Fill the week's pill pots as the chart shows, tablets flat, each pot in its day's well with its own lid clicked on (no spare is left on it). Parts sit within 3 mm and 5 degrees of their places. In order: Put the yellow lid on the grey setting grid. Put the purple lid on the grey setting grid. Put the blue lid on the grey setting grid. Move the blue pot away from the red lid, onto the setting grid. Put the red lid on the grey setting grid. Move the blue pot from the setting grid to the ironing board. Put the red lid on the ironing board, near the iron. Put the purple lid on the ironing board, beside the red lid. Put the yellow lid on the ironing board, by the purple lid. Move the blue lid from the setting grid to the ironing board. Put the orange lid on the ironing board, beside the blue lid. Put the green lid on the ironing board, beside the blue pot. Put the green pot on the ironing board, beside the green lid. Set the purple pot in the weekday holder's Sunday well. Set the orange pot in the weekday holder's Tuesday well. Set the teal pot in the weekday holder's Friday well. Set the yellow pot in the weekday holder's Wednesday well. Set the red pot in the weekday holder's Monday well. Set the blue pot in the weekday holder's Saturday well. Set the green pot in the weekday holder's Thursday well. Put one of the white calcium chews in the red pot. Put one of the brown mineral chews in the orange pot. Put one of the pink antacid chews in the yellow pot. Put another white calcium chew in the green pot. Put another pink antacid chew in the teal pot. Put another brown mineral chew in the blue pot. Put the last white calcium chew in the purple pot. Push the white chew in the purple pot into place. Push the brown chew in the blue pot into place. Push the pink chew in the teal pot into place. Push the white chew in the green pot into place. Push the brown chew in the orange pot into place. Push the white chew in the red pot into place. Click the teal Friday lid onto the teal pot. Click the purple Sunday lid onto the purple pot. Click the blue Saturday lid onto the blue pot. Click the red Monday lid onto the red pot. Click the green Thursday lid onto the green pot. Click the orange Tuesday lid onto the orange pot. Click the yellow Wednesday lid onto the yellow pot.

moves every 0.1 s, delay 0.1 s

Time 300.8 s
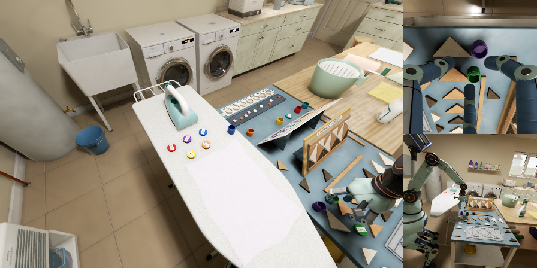C550 R627640283499600500490500600047t500468647i527516647m473516647e579524235

R552525472500494499500
R546529475500494499500
R533530483
R518527491499498499500
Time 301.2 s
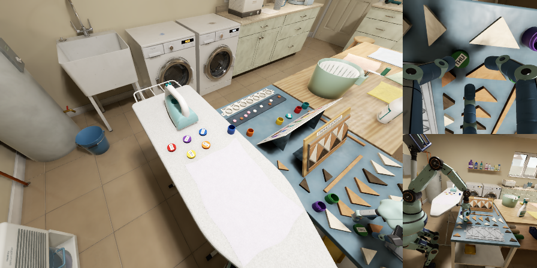C550 R646652272499600500482500598047t500468647i527516647m473516647e592532236

R507516497
hold
R500500500
hold
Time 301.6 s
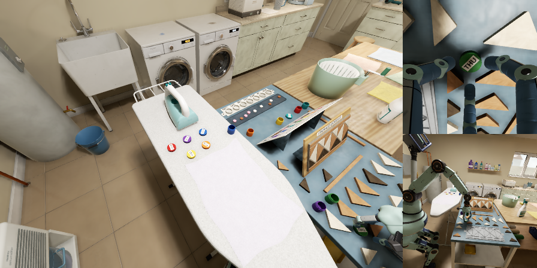C550 R648656271500600499481501598047t500468647i527516647m473516647e594535237

R500501501
R500507501
R500512501
R499514500
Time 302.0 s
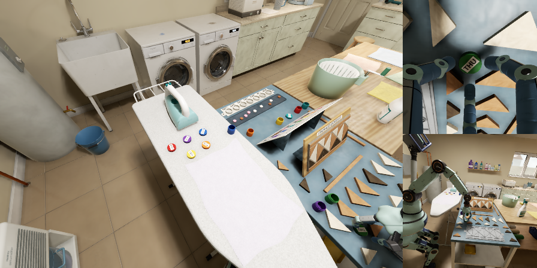C550 R648659271500600499481501598047t500468647i527516647m473516647e596536238

R500513500
R500510500
R500507500
hold
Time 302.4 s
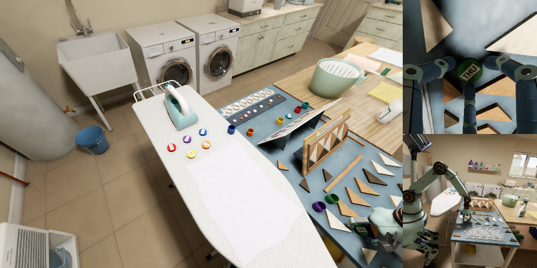C550 R648663271500600499481501598047t500468647i527516647m473516647e597538239

hold
Rt500506500i495497500m505497500
hold
Rt500506500i495497500m505497500
Rt500506500i495497500m505497500
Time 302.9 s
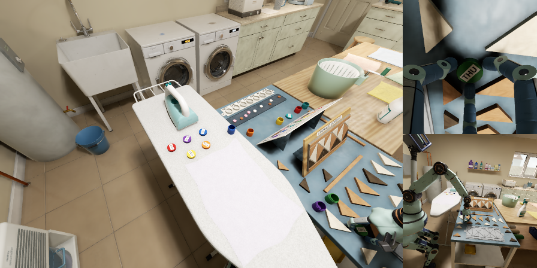C550 R648663271500600500481501598038t500474647i524513647m476513647e597538239

Rt500502499i497499499m503499499
Rt500505498i493496497m507496497
Rt500509496i488493494m512493494
Rt500510496i487492494m513493494
hold
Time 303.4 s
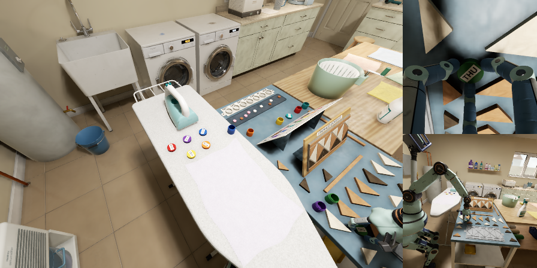C550 R648663271500600499481501598033t500476647i522512646m478512646e597538239

Ri488493495
hold
hold
R499487501
R496474503501498500500
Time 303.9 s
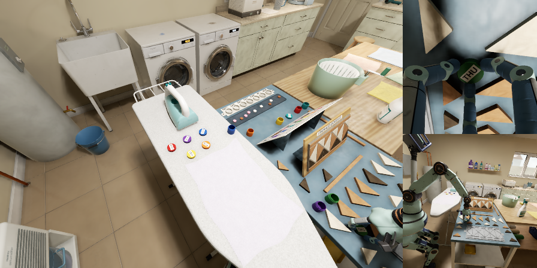C550 R648663271500600499481501598033t500476646i522512646m478512646e596537239

R486466510501495500500
R474465518500492500500
R464468526499488500500
R457473531499485501500
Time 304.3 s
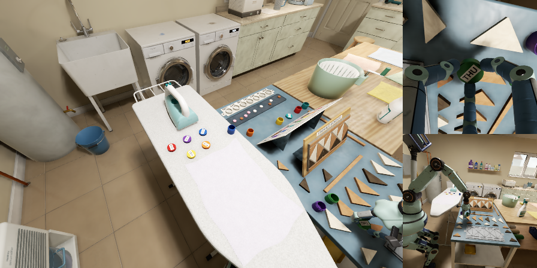C550 R640648277501600500472500596033t500476646i522512646m478513646e585528237

R453479533500484501500
R452483534500484501500i487494494
R451485534500484501500
R452488534500484501500
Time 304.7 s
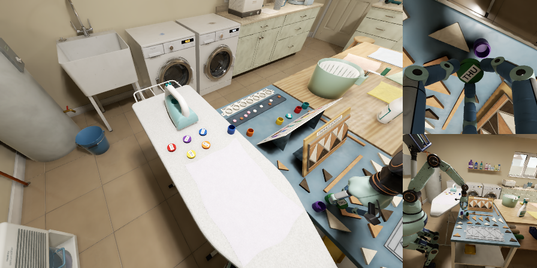C550 R619639292501600499450501586033t500476646i522512646m478512646e574524238

R451490535501484501500
R452491535501484501500
R450492535500483501500
R451493535500484500500
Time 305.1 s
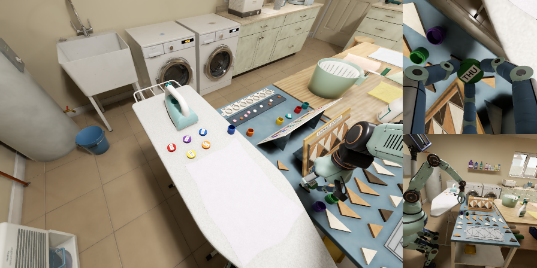C550 R597634307501600500430501571033t500476646i521512646m478512646e567523243

R451494535501484501500
R450496535501483501500
R450497535500483501500
R451497535500484501500
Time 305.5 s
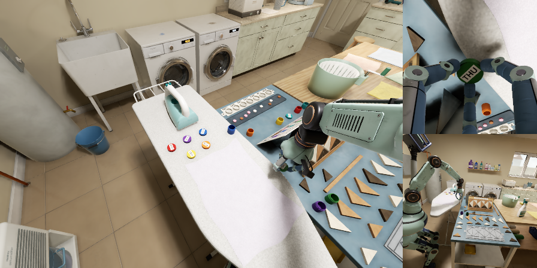C550 R575632323501600500414501551033t500476646i521512646m478512646e560527250

R450498536501484501500
R450499535501483500500
R450501535500483500500
R451502535500484501500
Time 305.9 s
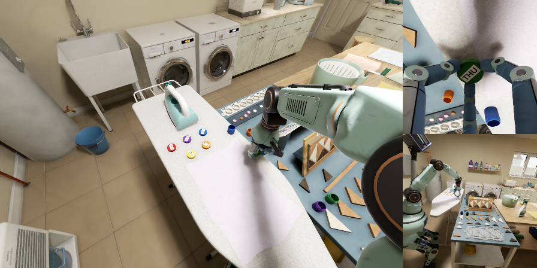C550 R553631338501600500404501527033t500476646i521512646m478512646e551534261

R451503535501484501500
R452505534501484501500
R456508530501486501500
R464512525501488500500
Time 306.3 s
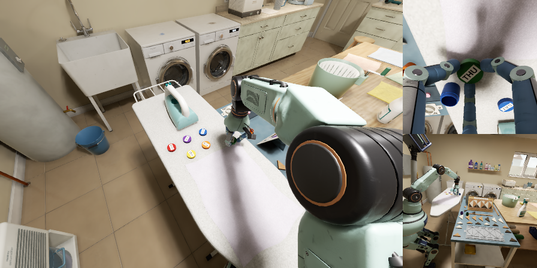C550 R531632354500600499400500503033t500476646i521512646m478512646e541547273

R479514515501493500500
R492514506500497501500t500507497i491495496m509495496
R499509501t500502499i497498499m503498499
Rt500499500i501500500m499501500
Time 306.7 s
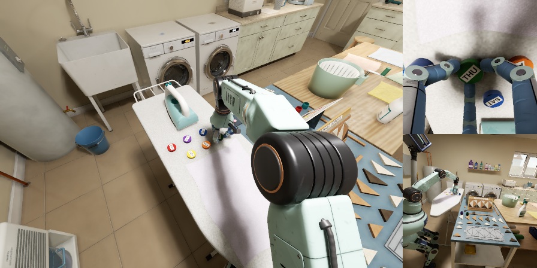C550 R523638359500600499400500494034t500476646i522513646m478512646e537554277

Rt500497500i502501500m497502500
Rt500495500i504502500m496502500
Rt500492500i506504500m494503500
Rt500492500i504503500m494504500
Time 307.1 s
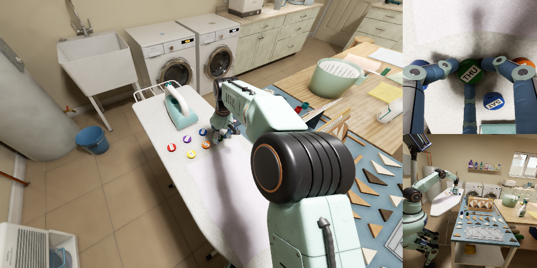C550 R523638359500600500400500494041t500472646i525514646m475514646e537554277

Rt500494500m494504500
Rt500498500m496503501
Rt500499500
Rt500504499i495497498m505497499
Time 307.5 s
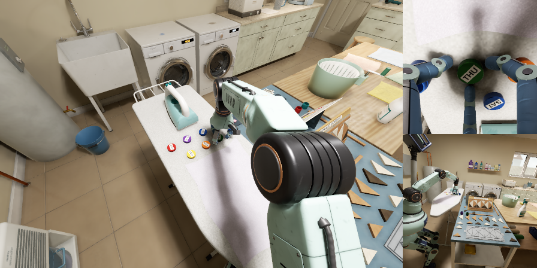C550 R523638359500600500400500494052t500465646i528516646m470518646e537554277

Rt500508498i490494497m510494497
Rt500510497i488493496m513492496
R500499500t500508498m510494497
R500492500t500495502i509505503m494504503
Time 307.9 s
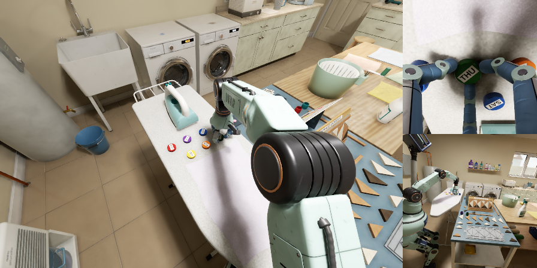C550 R523638359500600500400500494034t500472644i520512644m478512644e537554277

R501485499m493504503
R508483495500501500500t500495502i509505503m493504503
R518484490t500499501i503501501m498501501
R533487483500502500500t500501500i499500500
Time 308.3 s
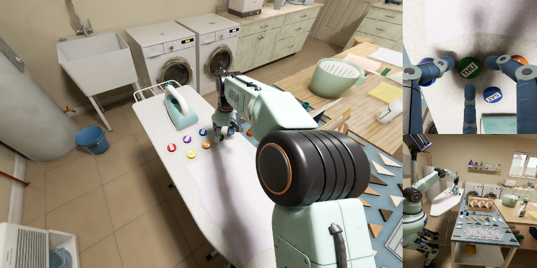C550 R527632357500600500400500495050t500467647i529517647m471517647e540549274

R547490475500503500500m501499499
R553493471500504500500
R552496471500504500500
R552499471499504499500
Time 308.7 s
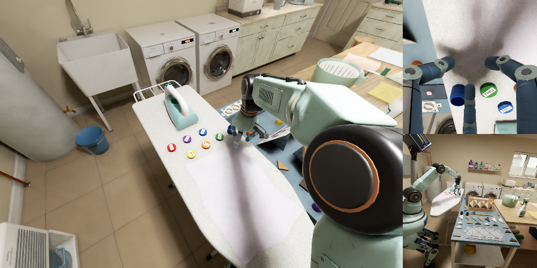C550 R549629345499600501400499500048t500468647i527516647m473516646e551536263

R554501471499504499500
R553502471500503500500
R554503470500503500500
R553504471499504499500
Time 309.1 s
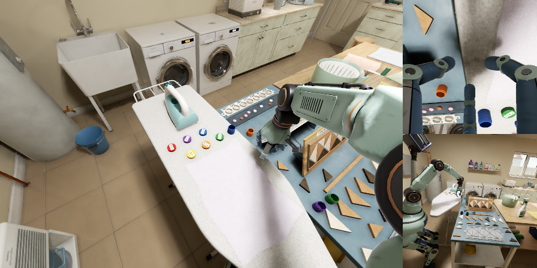C550 R573630332499600501400499505047t500468647i527516647m473516646e560530254

R554505471499504499500
R554506471499503500500
R553507471500503500500
R553509471500504499500
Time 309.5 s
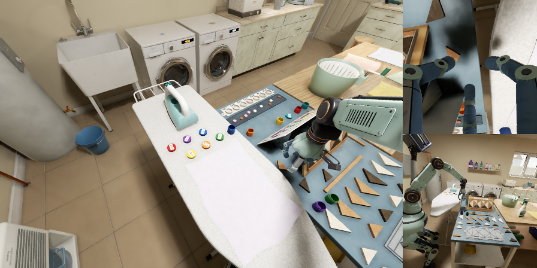C550 R597632319499600500401499511047t500468647i527516647m473516646e569528248

R551510472500504499500
R552513471499504499500i500499500
R552515471499503499500
R550519473500503499500
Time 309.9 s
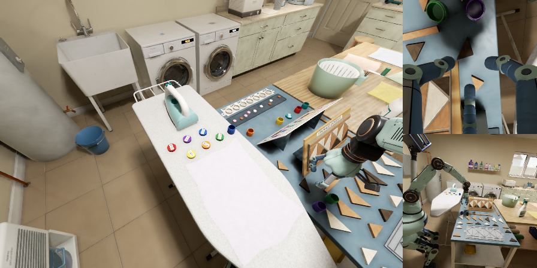C550 R620638306500600500401500516047t500468647i528516647m473516646e578530246

R545523476500503499500
R531523483500502499500
R517520490500502500500
R507513496
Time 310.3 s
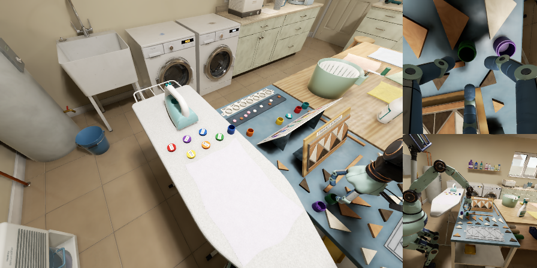C550 R634648298499600500402499520047t500468647i528516647m473516646e586535246

R501504500500500499500
hold
hold
R500509500
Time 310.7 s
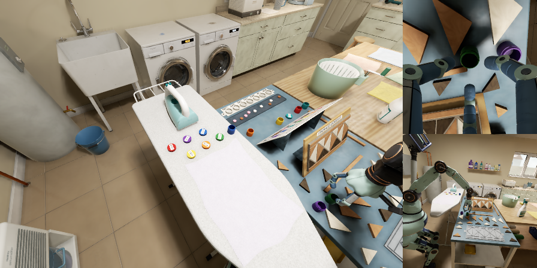C550 R635649298500600500402500520047t500468647i528516647m473516646e587535247

R500518500
R500521500
R500519500t500506500i495497500m505497500
R499514500t500510500m509495500
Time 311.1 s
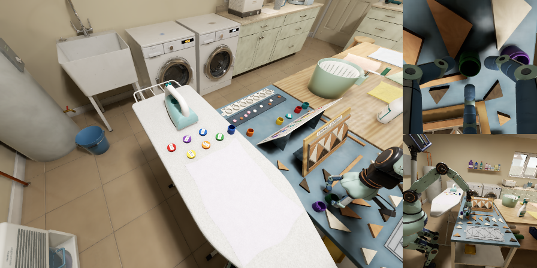C550 R635657298500600500402500520045t500470647i526515647m473515646e589539249

R500508500t500505500i495497500m504498500
R500504500t500505500i495497500m504498500
Rt500505498i493496497m506497497
Rt500515493i481490490m519489490
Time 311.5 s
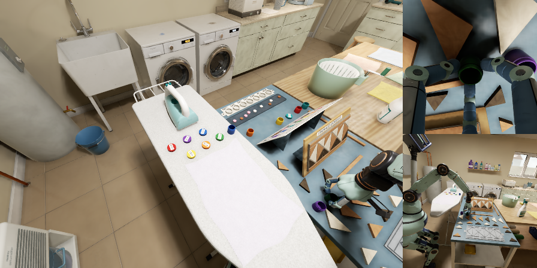C550 R635659298500600500402500520032t500477647i522512647m479512646e590540250

Rt500522489i473485483m527485483
Rt500519490i475486485m525486485
Rt500516492i478488488m522487488
R500498500t500515493i479489489m520488489
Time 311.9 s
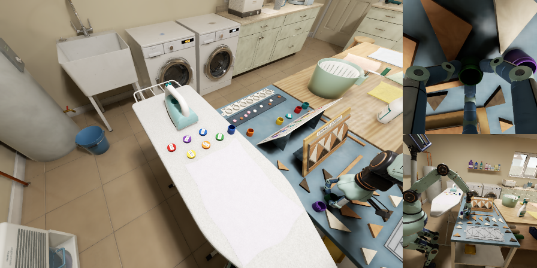C550 R634659298500600500402500520029t500479645i520511646m481512645e590540250

R499488500i479488488
R497476501t500516493i478488488m521487489
R488468506500499500500
R477464512500497500500
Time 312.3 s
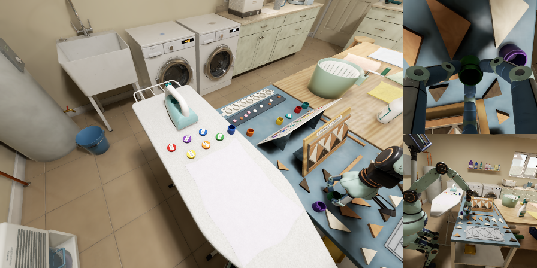C550 R632650299500600500402500520029t500478646i520511646m480511646e586536247

R465466519499495500500
R456471523499495500500
R451477526500495501500t500519491i475487486m524486486
R449481527500494501500t500521489i473485483m526484483
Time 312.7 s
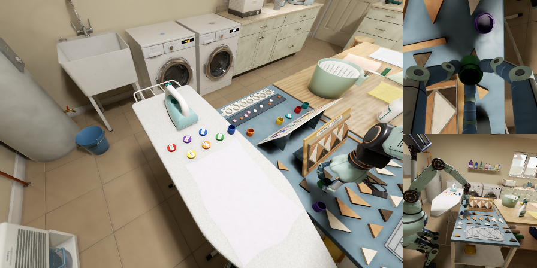C550 R614637309501600500401501512029t500478646i520511646m480511646e575529246

R449484527500493501500t500522489i472485483m527484483
R447486528500493501500t500521489
R446489528500494500500i473485483
R447492527500494500500t500519491i475487486m524486486
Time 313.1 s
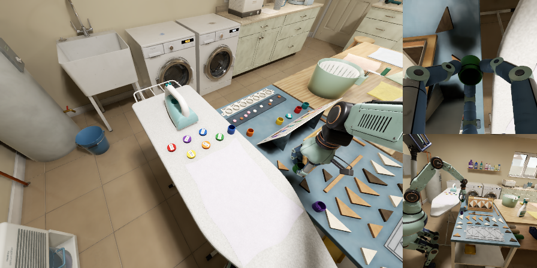C550 R590631321501600500400501502028t500479645i520511646m481511645e566527249

R448493527500494501500t500521489i473485483m526484483
R447495528500494501500
R446496529501493501500t500518491i476487486m524486486
R446498528501493501500t500520490i474486484m526485484
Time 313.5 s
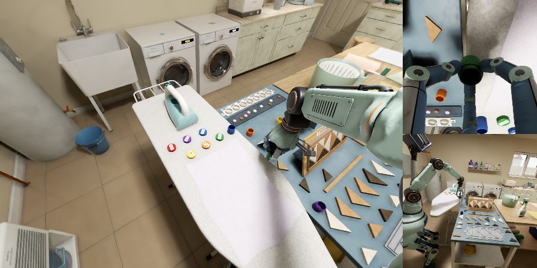C550 R567628333501600500400501492029t500479645i520511646m481511646e558530255

R447500527500494501500t500521489i472485483m527484483
R448502527500494501500
R455506524501495500500
R464509518501496500500
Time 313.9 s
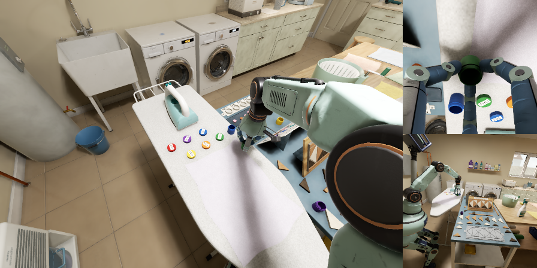C550 R545629345501600500401501484028t500479645i520511646m481511645e549536264

R479512511500497501500
R493513504t500514494i481490490m519488490
R499509501t500505498i493496497m507496497
Rt500499500i501500500m499500500
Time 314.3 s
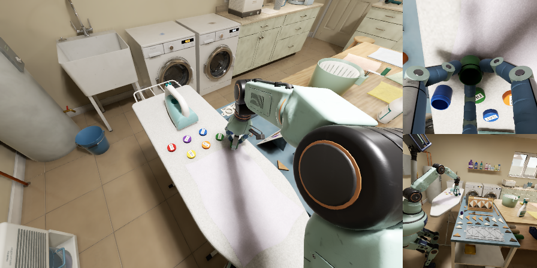C550 R539634348500600500402500481030t500478646i521512646m480512646e546540267

Rt500497500i502501500m498502500
Rt500496500i504502500m496502500
Rt500493500i505504500m494503500
Ri504503500
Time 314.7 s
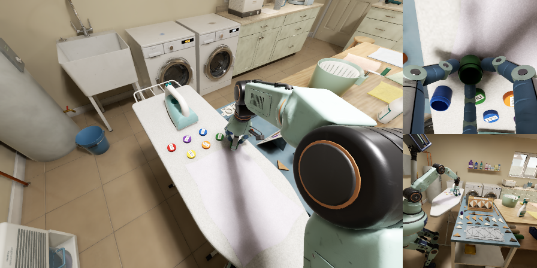C550 R539634348500600500402500481040t500473646i525514646m476514646e546540267

hold
hold
Rt500499501
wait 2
R500490500
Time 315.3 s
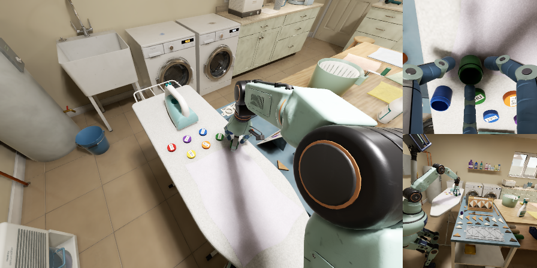C550 R539634348500600500402500481047t500469647i527516646m473516646e546540267

R501481499
R505481495500501500500
R511485490500503500500
R525491481500506500500
